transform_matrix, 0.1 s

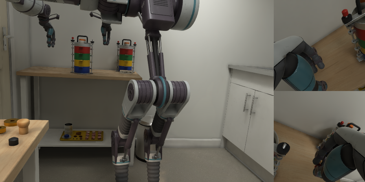R 642 124 1029, -1 -1 -100, 91 -41 0, 3, tips 22 45 153, 33 69 154, 9 69 155. L 652 520 986, 0 0 -100, -99 16 0, 31, tips 22 -32 153, 34 -84 155, 9 -84 155. Base. Camera -1094 407 1023, 93 -30 -20, -29 -95 7
right matrix: 0.408 0.913 -0.006 0.642 0.913 -0.408 -0.007 0.124 -0.009 -0.003 -1.000 1.029; gripper: 0.003; thumb: 0.022 0.045 0.153; index: 0.033 0.069 0.154; middle: 0.009 0.069 0.155
left matrix: -0.159 -0.987 0.003 0.652 -0.987 0.159 -0.001 0.520 0.001 -0.004 -1.000 0.986; gripper: 0.031; thumb: 0.022 -0.032 0.153; index: 0.034 -0.084 0.155; middle: 0.009 -0.084 0.155
base: 0.000 0.000 0.000

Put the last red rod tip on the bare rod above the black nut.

right matrix: 0.295 0.956 -0.004 0.657 0.956 -0.295 -0.005 0.167 -0.006 -0.002 -1.000 1.057; gripper: 0.000; thumb: 0.022 0.058 0.150; index: 0.032 0.063 0.152; middle: 0.008 0.063 0.152
left matrix: -0.159 -0.987 0.004 0.652 -0.987 0.159 -0.002 0.520 0.002 -0.004 -1.000 0.986; gripper: 0.032
